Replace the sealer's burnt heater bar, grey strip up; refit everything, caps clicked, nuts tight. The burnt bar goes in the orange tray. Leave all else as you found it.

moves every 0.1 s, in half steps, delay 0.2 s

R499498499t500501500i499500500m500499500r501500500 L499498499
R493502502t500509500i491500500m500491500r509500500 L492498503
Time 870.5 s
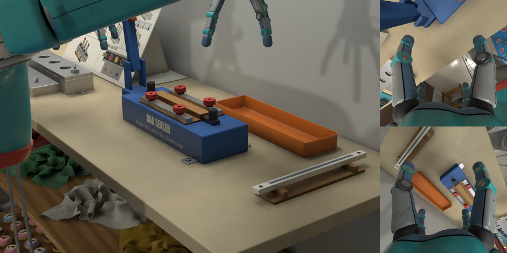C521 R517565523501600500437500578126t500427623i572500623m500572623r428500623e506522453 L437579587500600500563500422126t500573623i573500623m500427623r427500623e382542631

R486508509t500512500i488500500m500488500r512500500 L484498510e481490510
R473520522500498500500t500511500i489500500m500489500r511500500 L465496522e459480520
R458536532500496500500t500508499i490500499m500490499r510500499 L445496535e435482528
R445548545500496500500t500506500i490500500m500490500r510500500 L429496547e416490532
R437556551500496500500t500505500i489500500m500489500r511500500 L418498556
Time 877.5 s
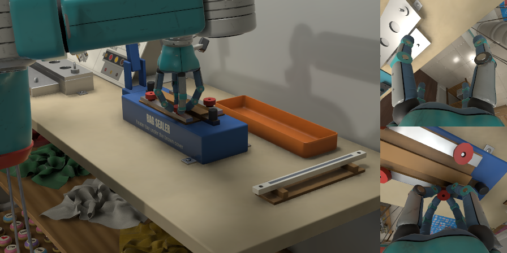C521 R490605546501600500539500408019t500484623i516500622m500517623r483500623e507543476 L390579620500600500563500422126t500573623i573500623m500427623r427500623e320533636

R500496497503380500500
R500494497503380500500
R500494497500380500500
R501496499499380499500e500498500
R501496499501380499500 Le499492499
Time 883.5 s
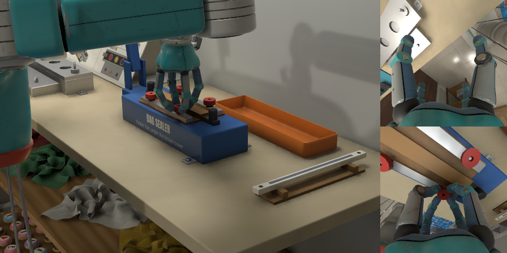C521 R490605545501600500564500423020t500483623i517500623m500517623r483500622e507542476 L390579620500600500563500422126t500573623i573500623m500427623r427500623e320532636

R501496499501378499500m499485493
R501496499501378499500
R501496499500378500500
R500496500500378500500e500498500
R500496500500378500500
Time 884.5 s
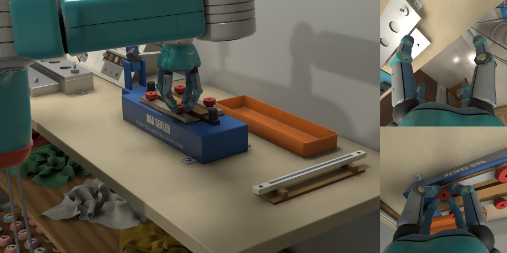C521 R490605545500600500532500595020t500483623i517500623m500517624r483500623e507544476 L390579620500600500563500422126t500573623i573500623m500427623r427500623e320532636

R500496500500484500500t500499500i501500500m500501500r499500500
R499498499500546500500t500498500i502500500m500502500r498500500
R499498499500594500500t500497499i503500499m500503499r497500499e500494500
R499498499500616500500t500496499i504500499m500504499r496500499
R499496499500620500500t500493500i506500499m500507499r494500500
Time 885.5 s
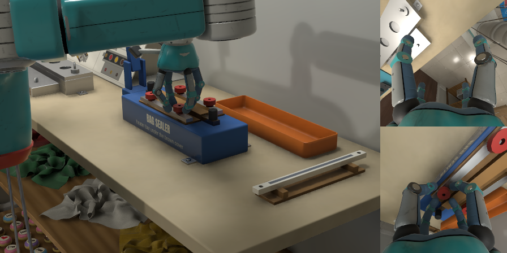C521 R490604545501600500595499531036t500475623i525500623m500525623r476500623e507543476 L390579620500600500563500422126t500573623i573500623m500427623r427500623e320532636

R500496500501622501500
R499498499500620500500
R499496499500620500500
R499496499500620500500
R499498499500622500500
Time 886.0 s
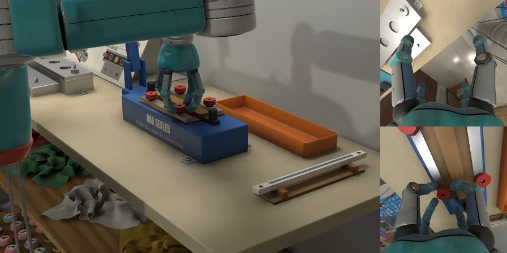C521 R490604545501600500571500429036t500475623i525500623m500525623r476500623e507542476 L391579620500600500563500422126t500573623i573500623m500427623r427500623e320531636

R499498499500622500500
R499498499500620500500e500494500
R499496499500622500500
R499496499500622500500
R499496499500620500500
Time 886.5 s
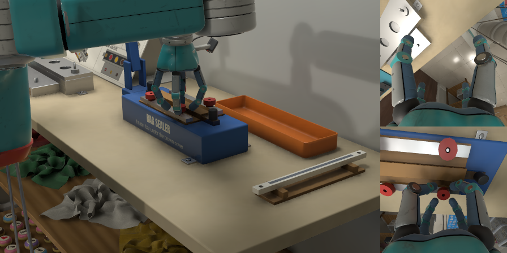C521 R490605545501600500457501410036t500475623i525500623m500525623r476500623e507541476 L390579620500600500563500422126t500573623i573500623m500427623r427500623e320532636

R499498499499620501500
R500498500499622501500
R500498500500620500500
R499496499500620500500e500488500
R499496499500620500500t500503500i497500500m500496500r504500500
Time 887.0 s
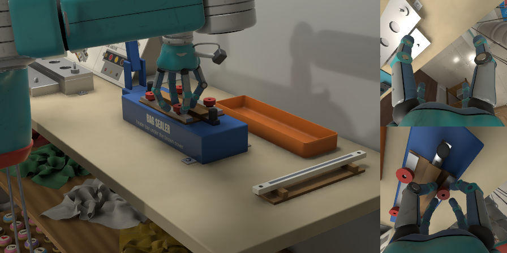C521 R490605545500600500401500488036t500475623i525500623m500525623r476500623e507541476 L390579620500600500563500422126t500573623i573500623m500427623r427500623e320532636

R499496499499620499500t500504500i496500500m500495500r505500500
R499498499500612500500t500504500m500495500r505500500
R499498499500572500500t500504500i496500500m500495500r505500500
R499498499500528500500t500504500i496500500m500495500r505500500
Rt500504500i496500500m500495500r505500500
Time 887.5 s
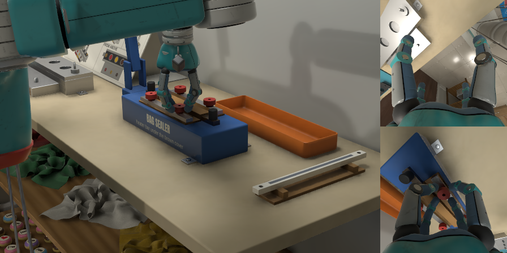C521 R490604545500600500440500580028t500479623i522500623m500521623r480500623e507539476 L390579620500600500563500422126t500573623i573500623m500427623r427500623e320532636

Rt500504500i496500500m500499499r501500499
R499498499500490500500t500499500i495500500m500500499r500500499
R499498499500450500500t500502499i497500499m500495498r505500498
R500498500500406500500t500505498i493500497m500489496r511500496
R500498500500384500500t500507497i492500495m500488495r513500495
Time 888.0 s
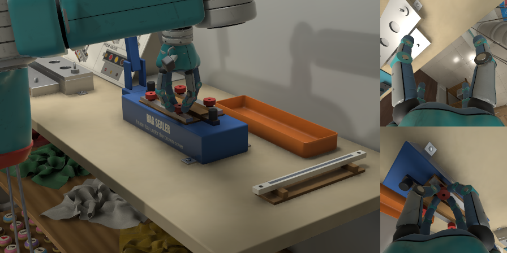C521 R490604545500600500438500579024t500482623i518500624m500519623r481500623e507539476 L390579620500600500563500422126t500573623i573500623m500427623r427500623e320532636

R499496499500380500500
R499496499500380500500m500489496
R499496499501380499500
R500496497501378499500e501500496
R500496497500378500500
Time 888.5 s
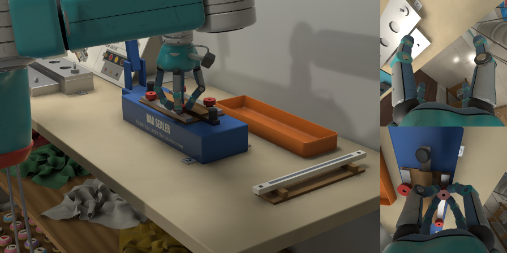C521 R490604546500600499401500485021t500483623i518500622m500517623r483500623e507541477 L390579620500600500563500422126t500573623i573500623m500427623r427500623e320532636

R499496499500378500500
R500496497500378500500t500507497i490500496m500488494r513500494
R500496497500378500500t500506497i492500496m500490495r511500495
R500496497500380500500e500500500
R499496499501378499500t500507497i491500496m500489495r512500495
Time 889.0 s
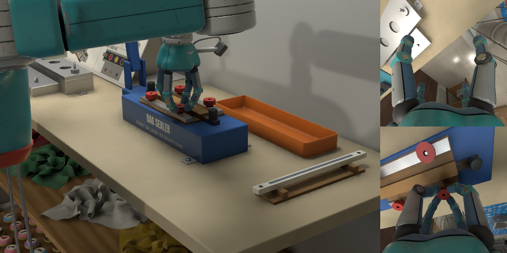C521 R490604545501600500470500405021t500483623i517500622m500517623r483500623e507542476 L390579620500600500563500422126t500573623i573500623m500427623r427500623e320532636

R499496499503378500500t500508496i489500495m500488494r513500494
R501496499500378500500t500507497i491500496m499489495r512500495
R500496500500378500500t500506498i492500497m499490496r510500496
R500496500501378499500t500507497i491500496r511500495
R499496499503378500500t500506497i492500497e501498496
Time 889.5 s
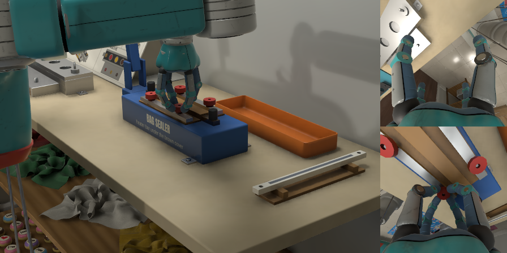C521 R490604545501600500572500431021t500483623i517500622m500517623r483500623e507543476 L390579620500600500563500422126t500573623i573500623m500427623r427500623e320532636

R499496499500378500500r511500495
R500496500500378500500
R500496500500378500500
R499496499500378500500
R499496499501378499500
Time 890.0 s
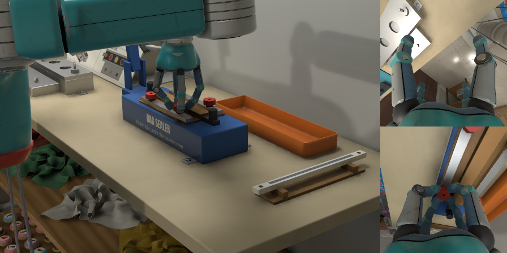C521 R490604545500600500589500545021t500483623i518500623m500517623r483500623e507543476 L390579620500600500563500422126t500573623i573500623m500427623r427500623e320532636

R499496499500378500500e500500500
R499496499500378500500
R499496499500386500500t500505498i493500497m500492497r508500497
R499496499500430500500t500502499i498500499m500497499r503500499
R499496499500482500500t500499500i501500500m500501500r499500500
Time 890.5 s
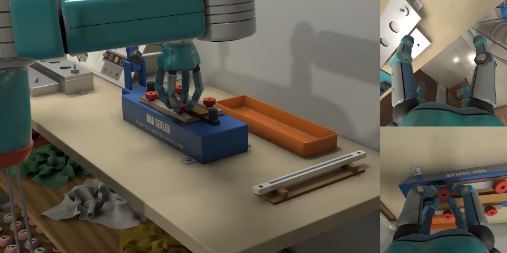C521 R490604545500600500511500599021t500483623i518500623m500517623r483500623e507544476 L390579620500600500563500422126t500573623i573500623m500427623r427500623e320532636

R499496499500542500500t500498500i502500500m500502500r498500500
R499498499500588500500t500496500i503500500m500503500r497500500
R499498499500610500500t500496500i504500500m500504500r496500500e500494500
R499498499500614500500t500495500i505500500m500506499r494500499
R499498499500614500500
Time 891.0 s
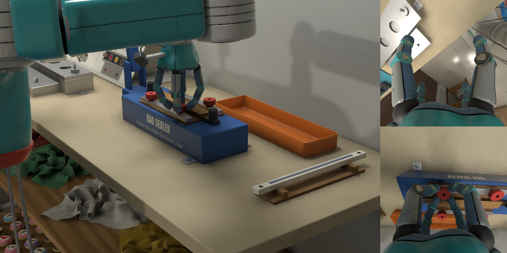C521 R490604545500600500532500595027t500480623i520500623m500520624r480500624e507543476 L390579620500600500563500422126t500573623i573500623m500427623r427500623e320532636

R500498497500614500500
R501498499500616500500m500501500
R500498500500616500500
R497498500500614500500
R499498499500614500500t500503500i496500500m500496500r503500500e499490501
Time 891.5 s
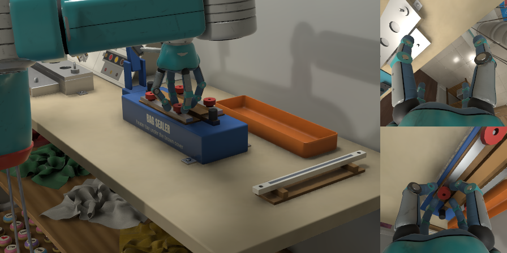C521 R490604545501600501598499518036t500476623i524500623m500525623r475500623e507543476 L390579620500600500563500422126t500573623i573500623m500427623r427500623e320532636

R499498499500614500500t500504500i495500500m500495500r504500500
R499496499500608500500m500495500
R499500499500566500500t500504500i495500500m500495500r504500500
Rt500504500i495500500m500495500r504500500
Rt500504500i495500500m500495500r504500500
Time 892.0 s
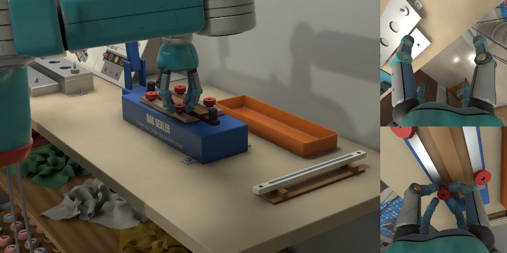C521 R490604545501600500569500428028t500479623i520500623m500520623r478500623e507542476 L390579620500600500563500422126t500573623i573500623m500427623r427500623e320532636

R499496499500490500500t500499500i495500500m500497500r504500500
R499496499500452500500t500501500i498500499m500498499r501500500
R499496499500412500500t500504498i493500497m500493497r505500498
R499496499500390500500t500509496i489500494m500489494r510500495
R499496499500386500500t500510495i485500492m500486493r513500493
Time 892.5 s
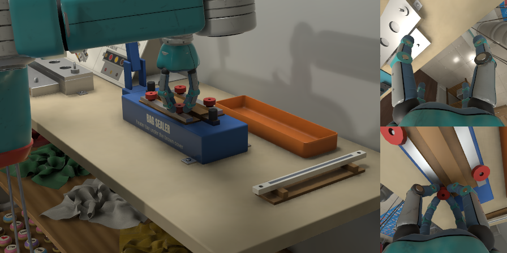C521 R490604545501600500588500452023t500481623i518500624m500517623r481500623e507542476 L391579620500600500563500422126t500573623i573500623m500427623r427500623e320532636

R499494499500386500500i486500493m500487494r512500494
R499494499500388500500t500509496r511500495
R499492499500388500500
R497492497500386500500
R497492497501386501500
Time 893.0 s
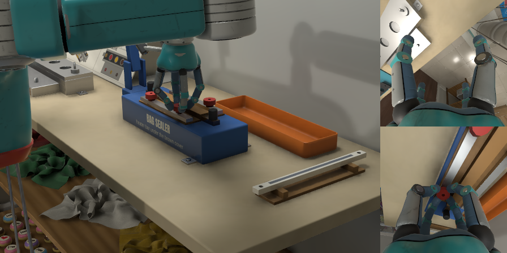C521 R490604546500600500591500542020t500482622i517500623m500516623r483500622e507543476 L391579620500600500563500422126t500573623i573500623m500427623r427500623e320532636

R500492497501386501500e500496500
R500492497501384499500e500494500
R500490497501394499500e500496500
R500490497500434500500
R500496497500474500500
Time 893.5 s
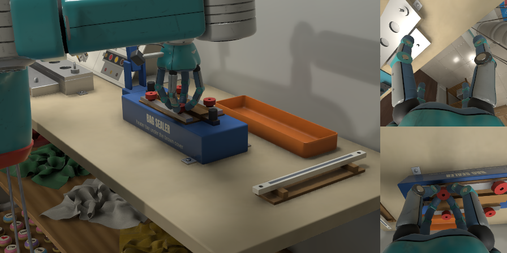C521 R490604546500600500509500600020t500482622i517500623m500516623r483500622e507543476 L390579620500600500563500422126t500573623i573500623m500427623r427500623e320532636

hold
Rt500507497i488499494m501489495r509499496
Rt500506498i490499496m501491496r507499497
Rt500507497i489499495m501490495r508499496
R499498499i488499494m501489495r510499496
